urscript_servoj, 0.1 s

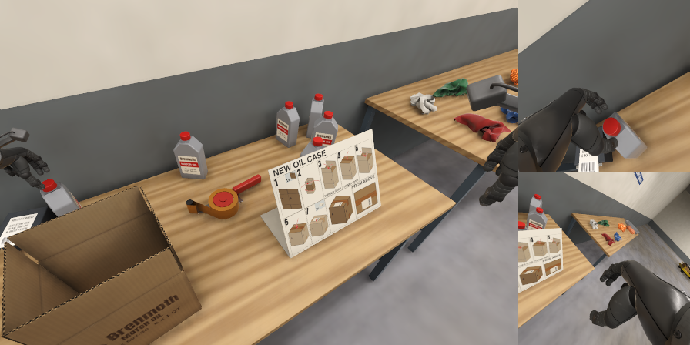R joints 120 80 -87 140 71 -111 89, 329 -360 1222, 11 -9 -99, 76 -64 14, 58, tips 15 10 125, 24 83 125, 6 83 125, -10 40 66, -22 39 60. L joints 67 62 -64 46 78 -49 15, 565 629 998, 7 -13 -99, -87 -49 0, 56, tips 15 -11 125, 24 -82 125, 6 -82 125, -10 -40 66, -22 -39 60. Torso joints 387. Base. Head 0 43. Camera 74 1 1484, 72 0 -69, 0 -100 0
servoj([2.0895, 1.3890, -1.5209, 2.4416, 1.2461, -1.9362, 1.5500]) # right
rq_move(101) # right
set_thumb([0.015, 0.010, 0.125]) # right
set_index([0.024, 0.083, 0.125]) # right
set_middle([0.006, 0.083, 0.125]) # right
set_ring([-0.010, 0.040, 0.066]) # right
set_little([-0.022, 0.039, 0.060]) # right
servoj([1.1754, 1.0813, -1.1237, 0.8074, 1.3633, -0.8484, 0.2570]) # left
rq_move(106) # left
set_thumb([0.015, -0.011, 0.125]) # left
set_index([0.024, -0.082, 0.125]) # left
set_middle([0.006, -0.082, 0.125]) # left
set_ring([-0.010, -0.040, 0.066]) # left
set_little([-0.022, -0.039, 0.060]) # left
set_torso([0.387])
set_base([0.000, 0.000, 0.0000])
set_head([-0.0010, 0.7589])

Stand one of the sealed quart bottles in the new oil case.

rq_move(100) # right
set_index([0.024, 0.084, 0.125]) # right
set_middle([0.007, 0.084, 0.125]) # right
set_little([-0.021, 0.039, 0.060]) # right
servoj([1.1342, 1.0635, -1.1177, 0.7811, 1.3761, -0.8066, 0.2427]) # left
rq_move(165) # left
set_thumb([0.015, -0.023, 0.125]) # left
set_index([0.024, -0.070, 0.125]) # left
set_middle([0.006, -0.070, 0.125]) # left
set_little([-0.021, -0.039, 0.060]) # left
set_base([0.000, 0.000, -0.0006])
set_head([-0.0037, 0.7587])
